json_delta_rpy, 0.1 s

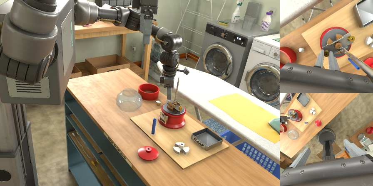R 379 -77 579, 0 0 -100, 0 -100 0, 110. L 583 310 140, 12 -3 -99, -23 -97 0, 16. Base. Camera 283 -896 828, 11 87 -49, 99 -7 8

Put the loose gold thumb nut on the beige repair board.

{"left": {"position": {"x": -1.5, "y": -0.1, "z": 6.0}, "grip": 0.12}}
